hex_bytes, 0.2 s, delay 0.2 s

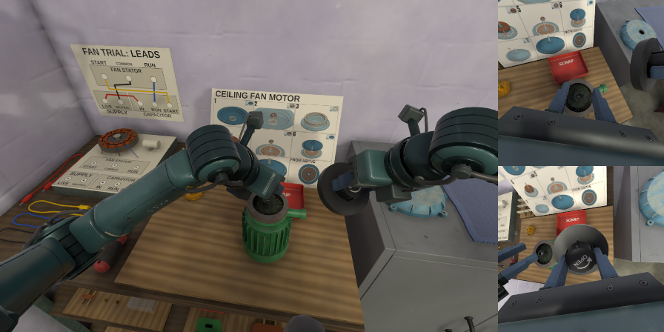R 196 322 325, -20 83 52, 98 19 8, 48. L 40 349 359, 42 75 50, 77 0 -64, 42. Base. Head 12 40. Camera 578, 0 64 77, 100 0 0

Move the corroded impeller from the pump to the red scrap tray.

800800800800800800A5E7F880380E8008008009E2800800800800800
